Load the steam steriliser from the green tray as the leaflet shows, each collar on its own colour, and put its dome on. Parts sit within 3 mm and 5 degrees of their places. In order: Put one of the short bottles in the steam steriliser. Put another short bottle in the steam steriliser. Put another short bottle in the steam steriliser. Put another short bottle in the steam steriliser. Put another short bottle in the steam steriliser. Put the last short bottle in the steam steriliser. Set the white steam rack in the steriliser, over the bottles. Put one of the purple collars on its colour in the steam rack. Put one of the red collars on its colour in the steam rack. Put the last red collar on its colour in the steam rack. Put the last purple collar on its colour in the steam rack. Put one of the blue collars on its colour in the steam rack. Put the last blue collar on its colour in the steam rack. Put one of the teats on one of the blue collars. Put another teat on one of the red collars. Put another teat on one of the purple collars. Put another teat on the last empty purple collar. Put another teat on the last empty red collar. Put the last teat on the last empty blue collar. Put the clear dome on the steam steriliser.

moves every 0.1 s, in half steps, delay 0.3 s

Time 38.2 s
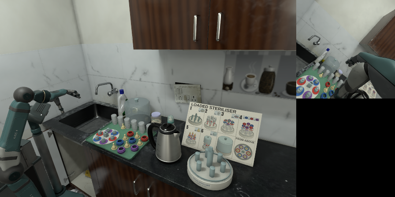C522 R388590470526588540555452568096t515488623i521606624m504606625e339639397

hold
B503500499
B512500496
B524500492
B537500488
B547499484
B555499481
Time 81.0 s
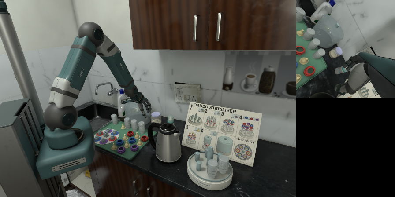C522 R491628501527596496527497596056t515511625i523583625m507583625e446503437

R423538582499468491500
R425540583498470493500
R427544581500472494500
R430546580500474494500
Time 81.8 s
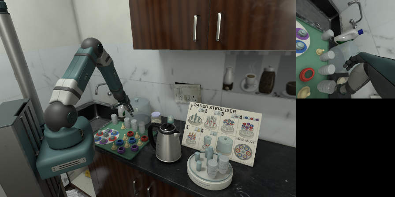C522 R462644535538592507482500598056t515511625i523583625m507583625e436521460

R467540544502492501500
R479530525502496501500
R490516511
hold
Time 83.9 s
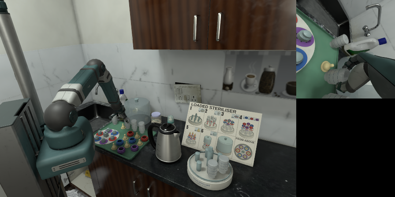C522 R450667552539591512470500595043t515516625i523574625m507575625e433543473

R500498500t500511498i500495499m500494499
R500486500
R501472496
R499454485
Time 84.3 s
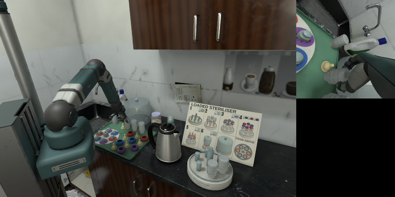C522 R450667552539591512470500595040t515519624i524574625m507574625e433543473

R498442468
R502430450500502500500
R506424435
R514424425498506499500
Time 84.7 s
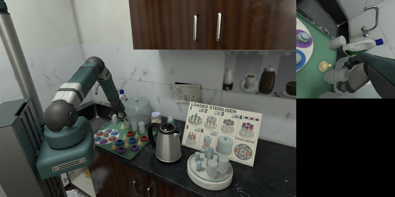C522 R449660550539591512470500595040t515519624i524574625m507574625e432534469

R522426421498508499500
R530428421498510499500
R537430424498510499500
R544432424498512499500
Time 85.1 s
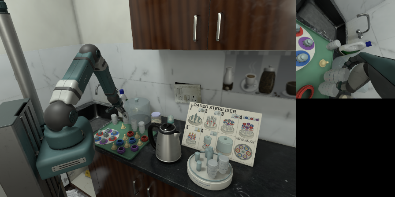C522 R451645536539591511473500596040t515519624i524574625m507574625e432517458

R550436424500516500500
R556440424499518502500
R561444423498518499500
R567446425498520499500t501510499
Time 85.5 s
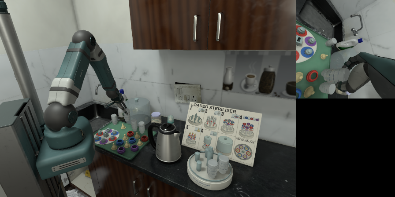C522 R458630520540591508480500598040t515519624i524574625m507574625e433503443

R572450427498522499500
R576454428498522499500
R580458427498524499500
R582462428498526499500
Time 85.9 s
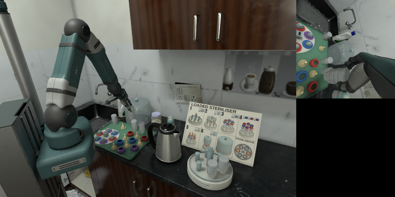C522 R470618504540591503494499600040t515519624i524574625m507574625e434494428

R586464429500526500500
R588468430498526499500
R591472429498526499500
R592476429498526499500
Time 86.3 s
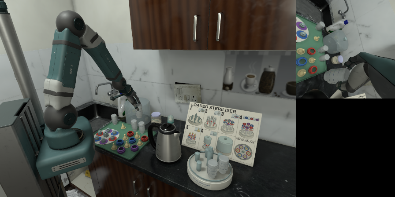C522 R485610490540592496511500599040t515519624i524573625m507574625e434490417

R593480427501526498500
R593486427501526498500
R595488428500526500500
R595494428498526499500
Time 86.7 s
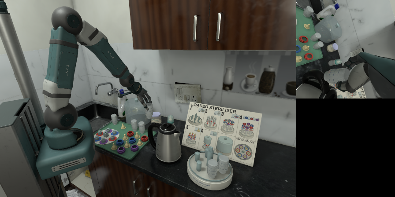C522 R502604476538592488529500596040t515519624i524573625m507574625e436489411

R595498428498524499500
R593502427498524499500
R592508425500524500500
R590514424501524498500
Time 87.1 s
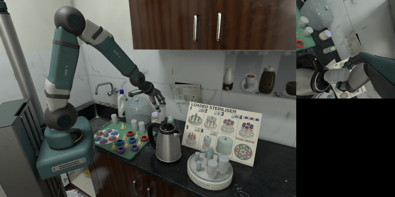C522 R520603462536592481546500589040t515519624i524573625m507574625e442490409

R589522422501522498500
R582530422499520497500
R576540422498520499500
R567552423500520500500
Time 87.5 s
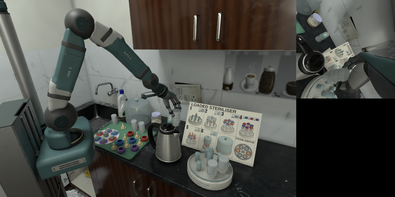C522 R538604447532592476560500580040t515519624i524573625m507574625e451494408

R558564424501518498500
R545578433499514497500
R531588443498510499500
R519588460500508500500
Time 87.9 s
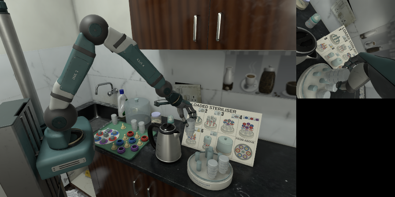C522 R554615430528592471572500569040t515519624i524573625m507574625e464500407

R508580475501506498500
R502560486
R500540494
R501520498
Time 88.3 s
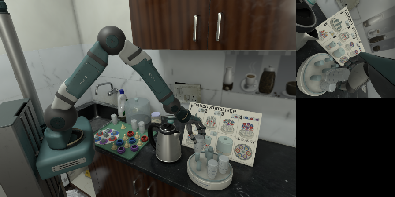C522 R558631422526592469576501565040t515519624i524573625m507574625e477510406

hold
hold
hold
hold
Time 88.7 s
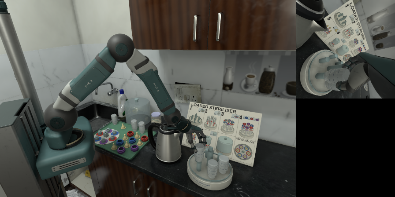C522 R559638421526591469576500564040t515519624i524573625m507574625e480514406

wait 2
R503508499
R505518497
R504530499
R502538501
R500544500
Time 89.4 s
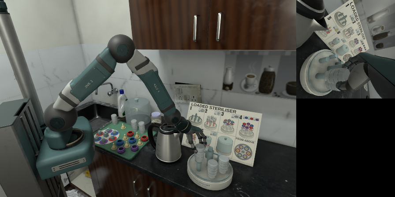C522 R559641421526591469577500564040t515519624i524573625m507574625e481515406

R500544500
R500540500
R500534500
R500526500
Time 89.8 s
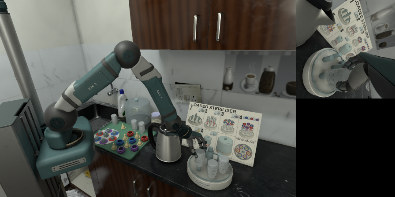C522 R559650421526591469577500564040t515519624i524573625m507574625e486521407

R500518500
R498510499
hold
hold
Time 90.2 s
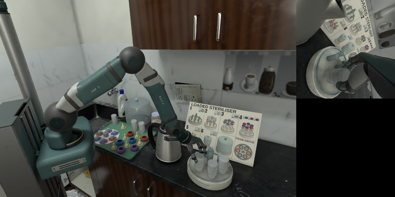C522 R559655421526591469577500564040t515519624i524573625m507574625e489526408

R500500500
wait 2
Rt501505499i499498500m500497499
R500498500t499500500i500499500m500499500
Rt500498500i500502500m500502500
Rt500496500i500504500m500505500
Rt500494500i500507500m500507500
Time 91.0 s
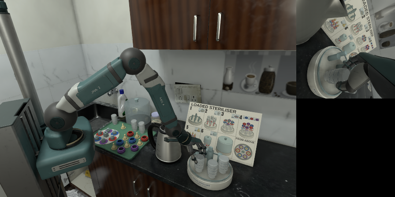C522 R559655421526591469576500564040t516519624i524574625m507574625e489526408

hold
Rt500497500
R500498500
R500490500
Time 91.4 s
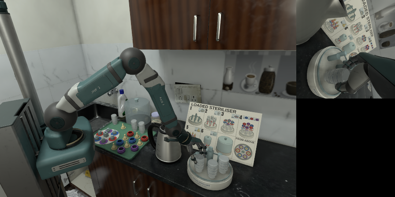C522 R559655421526591469576500564051t515513625i524579625m507580625e489526408

R500476500m499500500
R497456501
R495438503t500499500i500502500m500501500
R482422511502498501500
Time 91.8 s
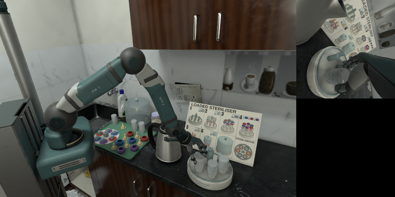C522 R559653421526591469576500564054t515512625i524581625m507582625e487524408

R466414520501496503500
R449418534503494503500m500501500
R438428547505494504500
R435442559505492504500
